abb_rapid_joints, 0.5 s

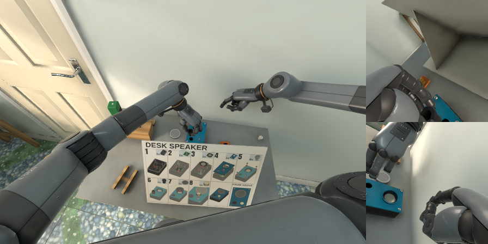R joints 37 93 -68 97 -53 27 127, 512 -332 196, 0 0 -100, 77 64 0, 0, tips 35 78 94, 29 110 121, 6 40 64, -13 37 60. L joints 56 8 -57 63 86 -77 -73, 494 -124 122, -2 1 -100, 59 80 0, 16, tips 16 -29 123, 25 -62 125, 6 -62 124, -14 -43 56. Torso joints 769. Base. Head -11 54. Camera 122 -15 733, 57 -12 -81, -20 -98 0
T_ROB_R: MoveAbsJ [37.1,92.7,-68.2,97.3,-53.4,27.0,126.9], vmax, fine, tool0;
T_ROB_R: g_MoveTo 0.0;
T_ROB_R: Set_thumb [35.5,77.6,94.2];
T_ROB_R: Set_index [29.5,109.8,120.8];
T_ROB_R: Set_middle [5.6,40.5,64.4];
T_ROB_R: Set_ring [-13.0,37.3,59.7];
T_ROB_L: MoveAbsJ [55.7,7.8,-56.9,63.4,86.4,-77.1,-73.5], vmax, fine, tool0;
T_ROB_L: g_MoveTo 16.5;
T_ROB_L: Set_thumb [16.4,-29.4,123.3];
T_ROB_L: Set_index [24.9,-62.3,125.2];
T_ROB_L: Set_middle [5.6,-62.5,123.9];
T_ROB_L: Set_ring [-13.5,-42.6,56.1];
Set_torso [768.6];
Set_base [0.0,0.0,0.0];
Set_head [-11.4,54.3];

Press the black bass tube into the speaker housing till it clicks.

T_ROB_R: MoveAbsJ [37.1,92.7,-68.2,97.3,-53.3,27.0,126.7], vmax, fine, tool0;
T_ROB_R: Set_thumb [35.1,77.6,94.3];
T_ROB_R: Set_index [29.2,109.1,120.8];
T_ROB_R: Set_middle [5.6,40.5,64.3];
T_ROB_R: Set_ring [-12.8,37.3,59.6];
T_ROB_L: MoveAbsJ [55.0,4.9,-57.8,58.3,85.4,-74.6,-76.5], vmax, fine, tool0;
T_ROB_L: g_MoveTo 1.6;
T_ROB_L: Set_thumb [18.2,-44.7,118.6];
T_ROB_L: Set_index [23.9,-52.2,122.1];
T_ROB_L: Set_middle [5.6,-56.4,121.3];
T_ROB_L: Set_ring [-13.4,-42.6,56.1];
